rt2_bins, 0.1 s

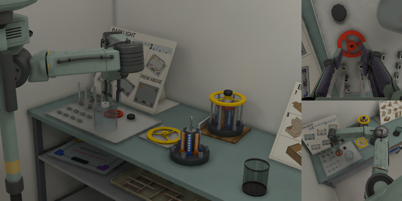R 714 61 71, 0 0 -100, -99 11 0, 40. Camera -604 -1301 827, 70 61 -37, 67 -75 2

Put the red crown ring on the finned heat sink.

0 128 128 121 128 128 128 170
